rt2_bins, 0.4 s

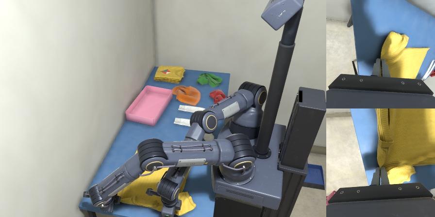R 288 330 31, 2 -20 -98, 10 -97 20, 3. L 550 353 28, 5 -52 -85, 8 -85 52, 3. Base. Camera 28 1018 1159, 30 -74 -60, -93 -36 -3

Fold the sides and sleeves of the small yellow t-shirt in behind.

0 128 128 129 127 128 128 195 128 129 128 128 128 128 194 128 128 128
